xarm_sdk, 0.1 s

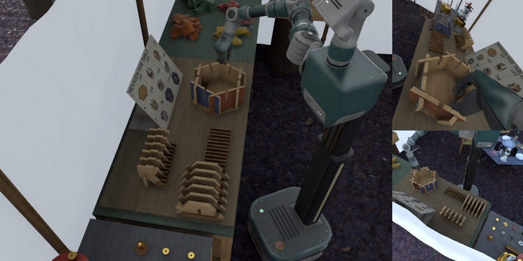R 160 -619 991, -4 5 -100, 86 50 -1, 17, tips 15 30 125, 23 61 126, 6 61 125, -10 42 56, -22 42 51. Base. Camera 739 680 2191, -18 -60 -78, -94 34 -4
arm.set_servo_cartesian([159.9, -618.9, 990.8, -179.3, -3.5, 120.2])
arm.set_gripper_position(148)
arm.move_thumb(14.6, 29.6, 124.8)
arm.move_index(23.4, 61.4, 125.9)
arm.move_middle(5.7, 61.4, 125.3)
arm.move_ring(-10.0, 42.4, 55.8)
arm.move_little(-22.0, 42.1, 50.9)
base.move(0.0, 0.0, 0.0)

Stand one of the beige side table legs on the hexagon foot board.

arm.set_servo_cartesian([208.3, -577.3, 1006.7, -179.5, -3.0, 122.5])
arm.set_gripper_position(204)
arm.move_thumb(14.7, 27.6, 124.8)
arm.move_index(23.4, 65.4, 125.9)
arm.move_middle(5.7, 65.0, 125.3)
arm.move_ring(-10.0, 40.6, 61.6)
arm.move_little(-21.1, 40.0, 56.7)
base.move(-0.2, -0.1, 0.0)
